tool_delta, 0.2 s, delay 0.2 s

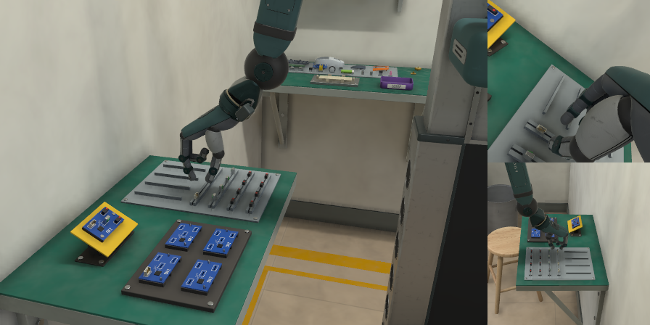R -81 379 784, -4 99 -10, -95 0 32, 9, tips 15 30 124, 15 64 125, 6 44 74. Base. Camera 427, 0 41 91, 100 0 0

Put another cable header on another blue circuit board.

R512505523500502500491t501508498i501491498m500500500 B500500500
